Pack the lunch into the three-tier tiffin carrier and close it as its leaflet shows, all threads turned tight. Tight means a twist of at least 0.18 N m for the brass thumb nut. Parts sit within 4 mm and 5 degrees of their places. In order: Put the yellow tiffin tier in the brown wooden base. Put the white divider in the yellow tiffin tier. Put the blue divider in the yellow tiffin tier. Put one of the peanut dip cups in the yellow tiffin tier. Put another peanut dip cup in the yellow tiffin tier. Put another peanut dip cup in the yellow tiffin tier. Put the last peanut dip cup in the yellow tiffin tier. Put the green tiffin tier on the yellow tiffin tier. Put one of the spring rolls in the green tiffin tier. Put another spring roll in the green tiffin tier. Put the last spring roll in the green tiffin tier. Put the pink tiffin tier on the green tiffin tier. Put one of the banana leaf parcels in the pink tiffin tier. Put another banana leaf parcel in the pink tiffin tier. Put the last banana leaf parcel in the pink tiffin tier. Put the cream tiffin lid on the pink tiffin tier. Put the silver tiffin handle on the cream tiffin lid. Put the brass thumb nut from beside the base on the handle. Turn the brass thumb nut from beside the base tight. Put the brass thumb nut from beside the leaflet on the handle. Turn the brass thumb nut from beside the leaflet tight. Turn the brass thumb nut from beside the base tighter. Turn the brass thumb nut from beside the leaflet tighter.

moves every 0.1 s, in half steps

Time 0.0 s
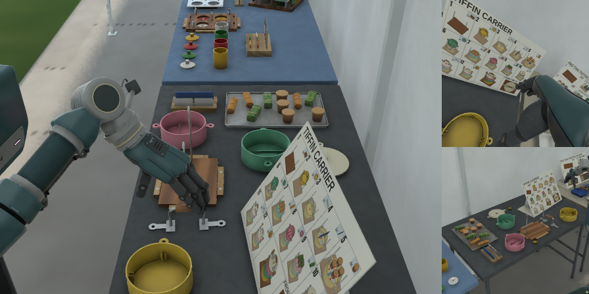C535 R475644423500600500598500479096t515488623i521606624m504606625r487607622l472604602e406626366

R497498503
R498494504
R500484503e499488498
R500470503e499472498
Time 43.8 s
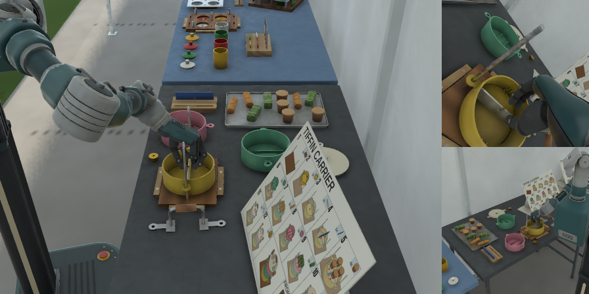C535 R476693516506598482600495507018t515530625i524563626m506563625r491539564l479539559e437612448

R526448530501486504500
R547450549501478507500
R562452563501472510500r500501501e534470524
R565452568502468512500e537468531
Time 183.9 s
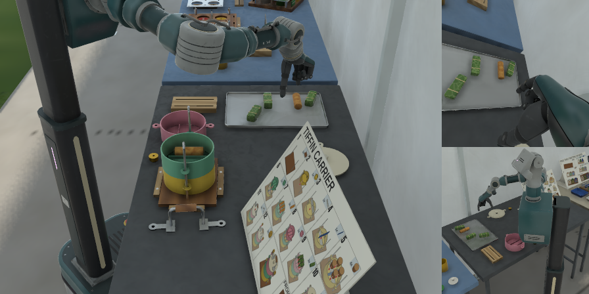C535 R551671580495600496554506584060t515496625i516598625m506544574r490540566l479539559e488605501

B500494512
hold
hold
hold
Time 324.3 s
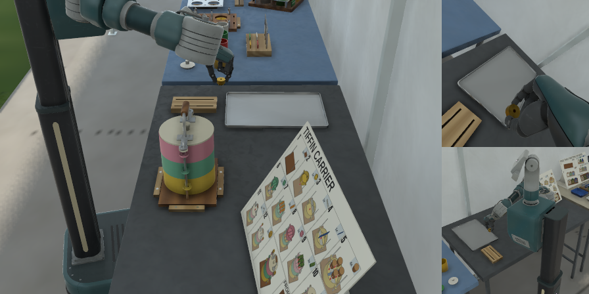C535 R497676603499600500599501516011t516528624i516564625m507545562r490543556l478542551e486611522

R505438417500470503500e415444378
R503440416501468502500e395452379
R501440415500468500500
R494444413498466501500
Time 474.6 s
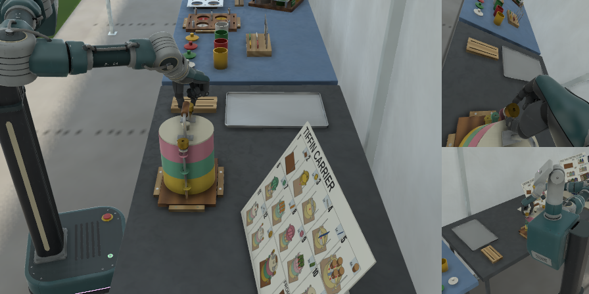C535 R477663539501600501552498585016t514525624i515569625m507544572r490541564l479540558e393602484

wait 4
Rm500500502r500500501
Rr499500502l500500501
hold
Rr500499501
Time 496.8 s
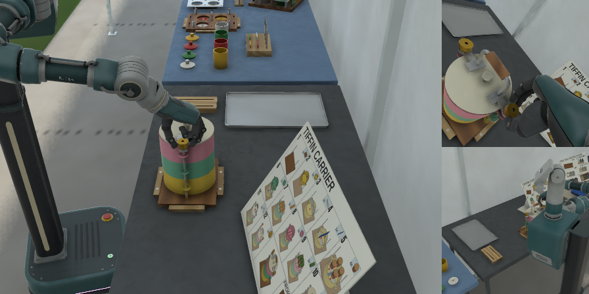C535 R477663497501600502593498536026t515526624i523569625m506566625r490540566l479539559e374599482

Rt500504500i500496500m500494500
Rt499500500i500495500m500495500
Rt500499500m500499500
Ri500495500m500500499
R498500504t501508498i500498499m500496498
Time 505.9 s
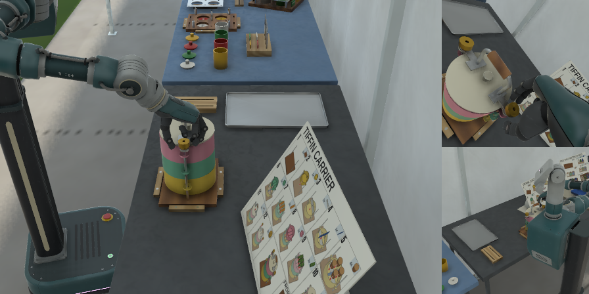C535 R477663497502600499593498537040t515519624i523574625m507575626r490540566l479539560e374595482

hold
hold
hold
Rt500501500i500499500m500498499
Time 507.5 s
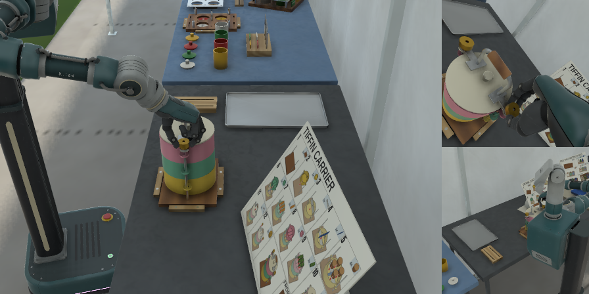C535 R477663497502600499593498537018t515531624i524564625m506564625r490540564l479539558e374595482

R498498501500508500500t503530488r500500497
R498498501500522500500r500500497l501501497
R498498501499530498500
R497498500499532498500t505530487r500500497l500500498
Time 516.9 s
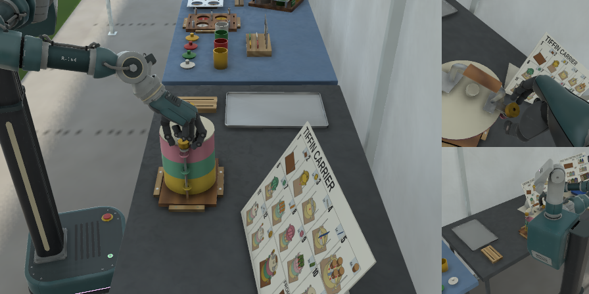C535 R476663498502600499599498488039t514520624i523574625m506573625r490541566l479539559e374592482

hold
hold
hold
hold
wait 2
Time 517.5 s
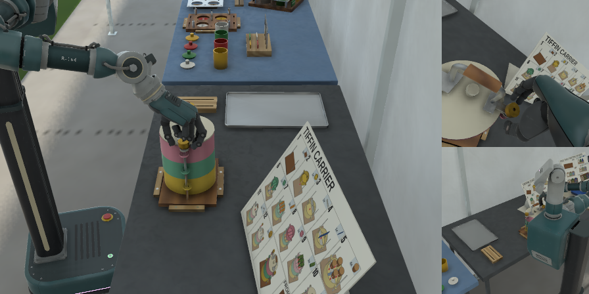C535 R476663498502600499599498488039t514520624i523574625m506573625r490541566l479539559e374592482

hold
hold
hold
hold
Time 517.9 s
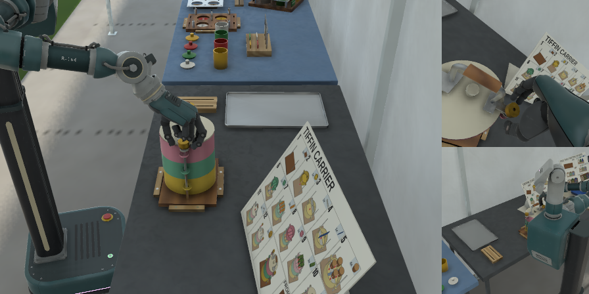C535 R476663498502600499599498488039t514520624i523574625m506573625r490541566l479539559e374592482

hold
hold
hold
hold
hold
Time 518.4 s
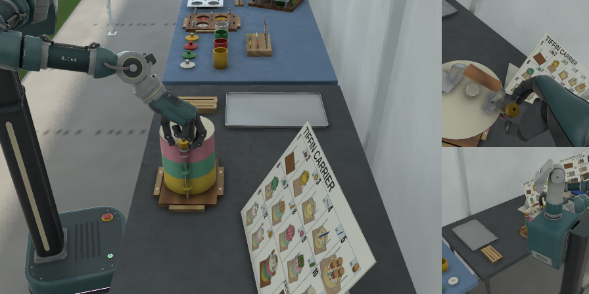C535 R476663498502600499599498488039t514520624i523574625m506573625r490541566l479539559e374592482

hold
hold
hold
hold
hold
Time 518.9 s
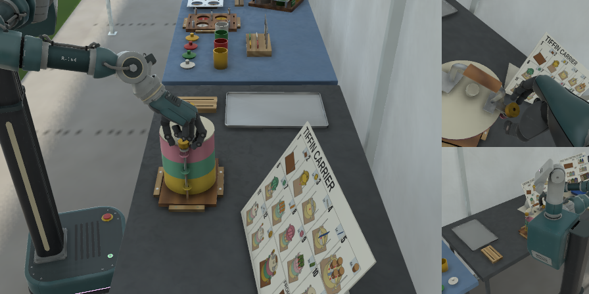C535 R476663498502600499599498488039t514520624i523574625m506573625r490541566l479539559e374592482

hold
hold
hold
hold
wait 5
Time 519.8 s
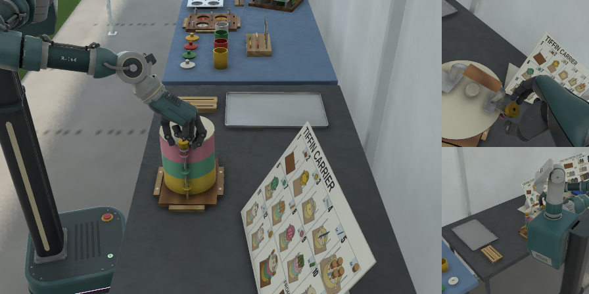C535 R476663498502600499599498488039t514520624i523574625m506573625r490541566l479539559e374592482

hold
hold
hold
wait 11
R498496501
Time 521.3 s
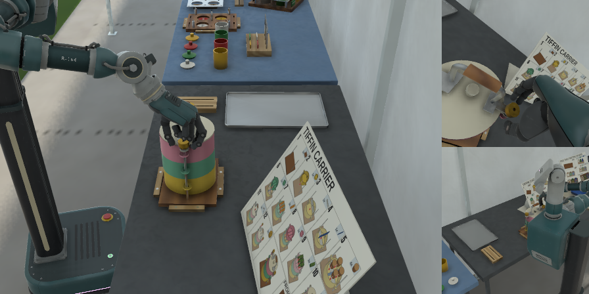C535 R476663498502600499599498488039t514520624i523574625m506573625r490541566l479539559e374592482

R498480501
R497460503
R498440504
R498430504
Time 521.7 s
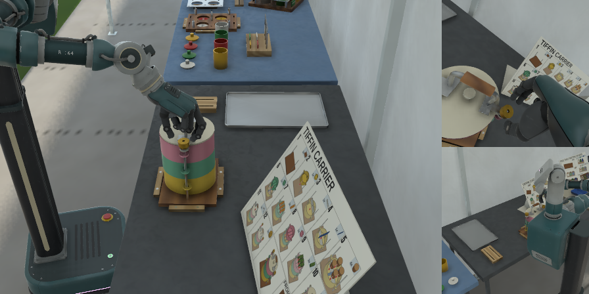C535 R476656498502600499599498488039t515520624i523574625m506574625r490541566l479539559e372591482

R500438503
R500454503
R498474501
hold
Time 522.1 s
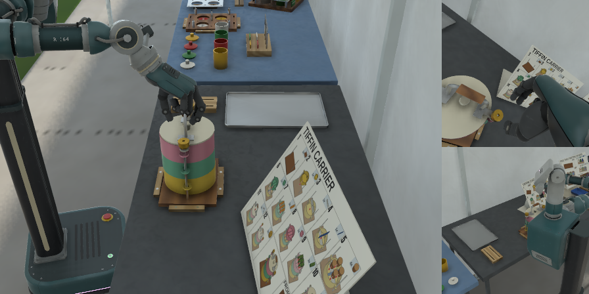C535 R476646498502600499599498488039t515520624i523574625m506574625r490541566l479539559e371591482

hold
R500500503
hold
hold
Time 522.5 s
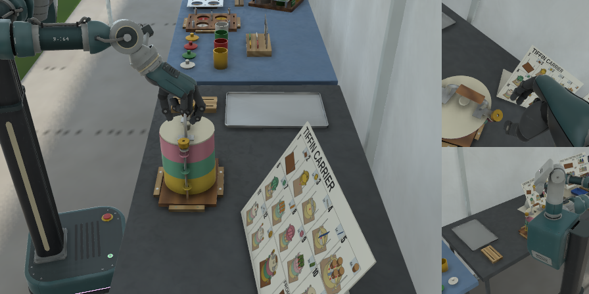C535 R476646498502600499599498488039t515520624i523574625m506574625r490541566l479539559e371591482

hold
R500500503
hold
hold
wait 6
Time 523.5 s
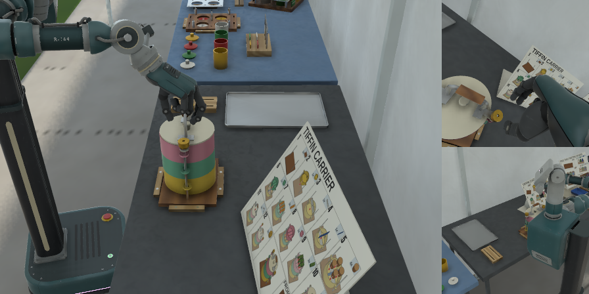C535 R477646498502600499599498488039t515520624i523574625m506574625r490541566l479539559e371591482

hold
R491488511t500494500i501506500m501506500
R481474518t500488500i501512500m501512500
R468456527t501484500i500516500m500517500e473502502
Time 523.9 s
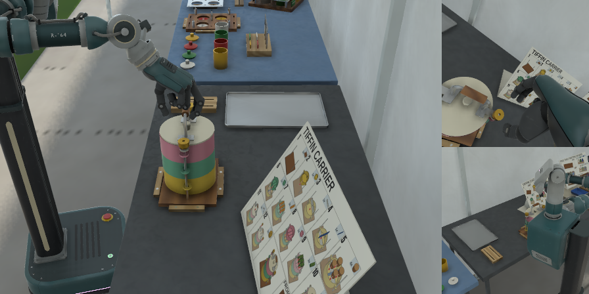C535 R474642500502600499599498488054t514512624i524582625m507581625r490541566l479539559e369590483

R457444536t501482500i500518500m500518500
R453436543t500482500i500518500m500518500
R449434546t500483499i500516499m500516500
R453436543
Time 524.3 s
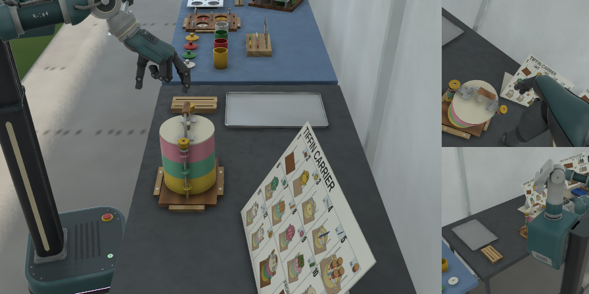C535 R464629509502600498599498488096t515490624i524604625m506603626r490541566l479539559e362590484

R457442539503500500500
R468456530
R478470521
R489486512
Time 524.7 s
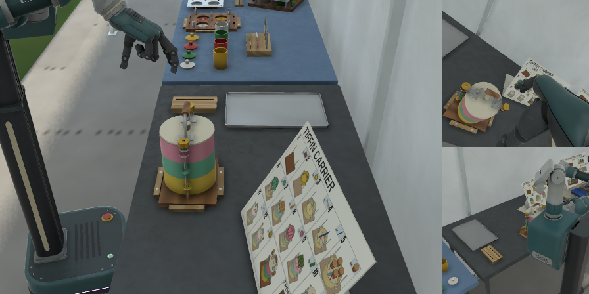C535 R457621514502600499599498488096t515488623i524604625m506606625r490541566l479539559e358589485

R497496505
hold
hold
hold
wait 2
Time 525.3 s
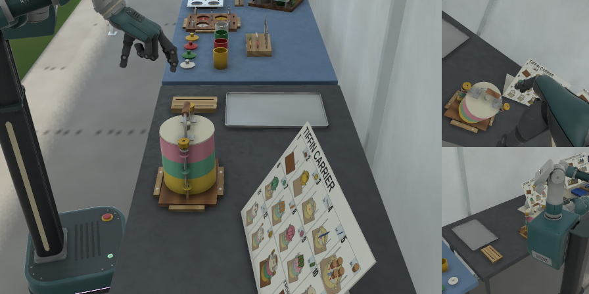C535 R457621514502600499599498488096t515488623i524604625m506606625r490541566l479539559e358589485

hold
hold
hold
hold
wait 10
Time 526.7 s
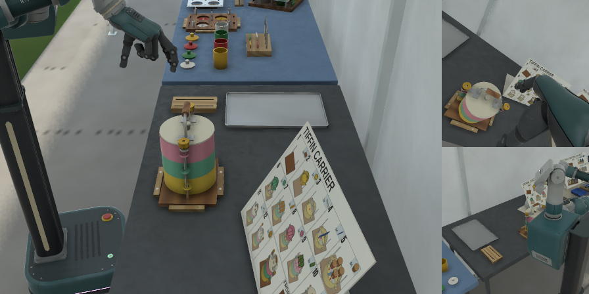C535 R457621514502600499599498488096t515488623i524604625m506606625r490541566l479539559e358589485

hold
hold
hold
hold
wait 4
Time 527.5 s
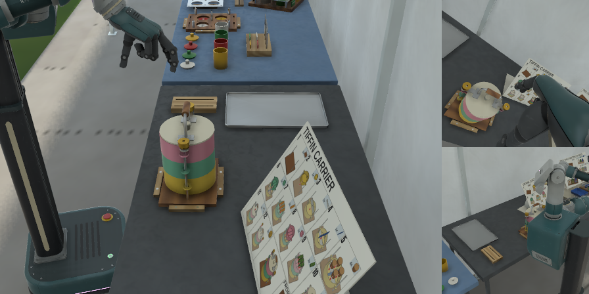C535 R457621514502600499599498488096t515488623i524604625m506606625r490541566l479539559e358589485

hold
hold
hold
hold
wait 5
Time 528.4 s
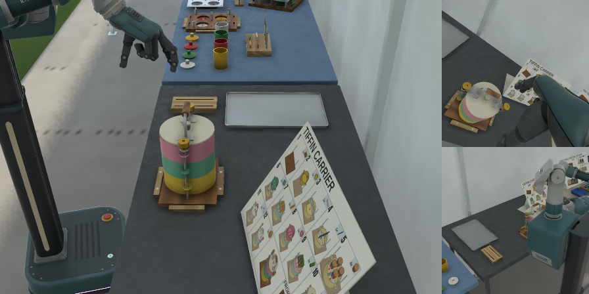C535 R457621514502600499599498488096t515488623i524604625m506606625r490541566l479539559e358589485

hold
hold
hold
hold
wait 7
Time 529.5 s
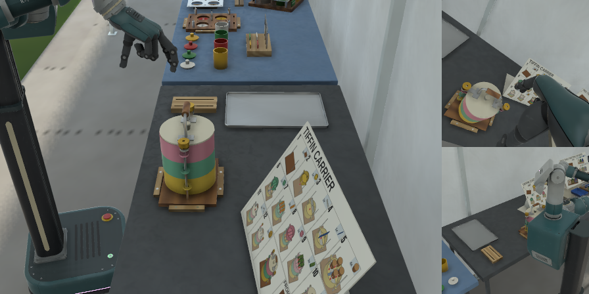C535 R457621514502600499599498488096t515488623i524604625m506606625r490541566l479539559e358589485

hold
hold
hold
hold
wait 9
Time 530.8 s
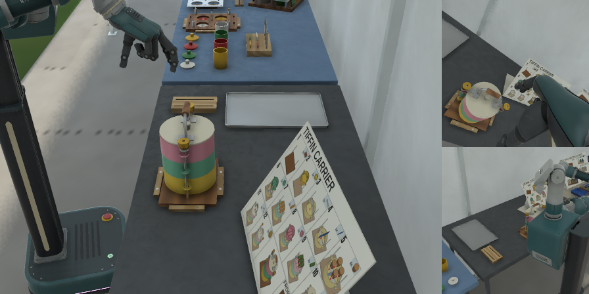C535 R457621514502600499599498488096t515488623i524604625m506606625r490541566l479539559e358589485

hold
hold
hold
hold
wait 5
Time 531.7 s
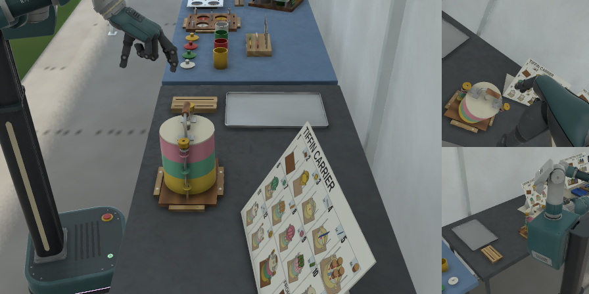C535 R457621514502600499599498488096t515488623i524604625m506606625r490541566l479539559e358589485

hold
hold
hold
hold
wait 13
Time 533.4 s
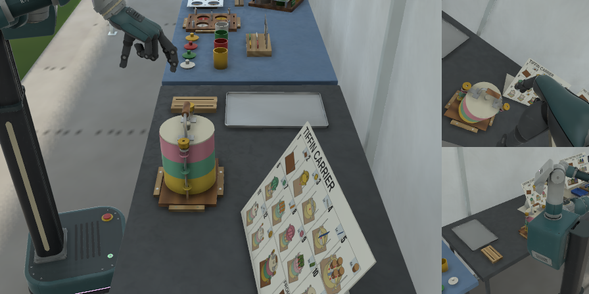C535 R457621514502600499599498488096t515488623i524604625m506606625r490541566l479539559e358589485

hold
hold
hold
hold
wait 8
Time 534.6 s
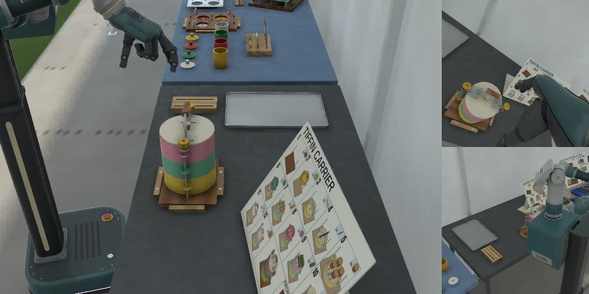C535 R457621514502600499599498488096t515488623i524604625m506606625r490541566l479539559e358589485

hold
hold
hold
hold
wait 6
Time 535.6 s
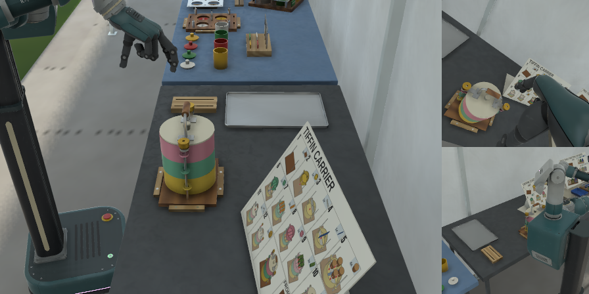C535 R457621514502600499599498488096t515488623i524604625m506606625r490541566l479539559e358589485

hold
hold
hold
hold
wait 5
